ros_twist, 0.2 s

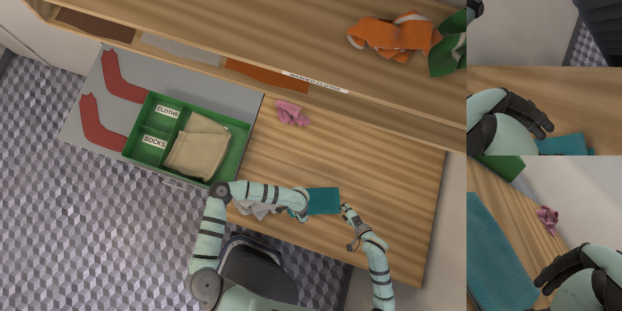R 531 -213 857, 20 16 -97, 74 63 25, 27, tips 13 20 105, 18 59 106, 4 60 106. L 445 -22 855, 9 16 -98, 43 88 19, 27, tips 13 -20 104, 18 -59 105, 3 -59 105. Base. Camera 343 229 2073, 19 8 -98, 39 -92 0

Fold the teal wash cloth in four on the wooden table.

right_twist: {linear: {x: 0.024, y: 0.010, z: 0.037}, angular: {x: -0.18, y: 0.18, z: 0.59}}
right_gripper: {position: 0.026}
right_thumb: {thumb_x: 0.000, thumb_y: 0.000, thumb_z: 0.000}
right_index: {index_x: 0.000, index_y: 0.000, index_z: 0.000}
right_middle: {middle_x: 0.000, middle_y: 0.000, middle_z: 0.000}
left_twist: {linear: {x: 0.009, y: 0.002, z: 0.038}, angular: {x: -0.15, y: 0.09, z: 0.51}}
left_gripper: {position: 0.026}
left_thumb: {thumb_x: 0.000, thumb_y: 0.000, thumb_z: 0.000}
left_index: {index_x: 0.000, index_y: 0.000, index_z: 0.000}
left_middle: {middle_x: 0.000, middle_y: 0.000, middle_z: 0.000}
cmd_vel: {linear: {x: 0.000, y: 0.000}, angular: {z: 0.00}}
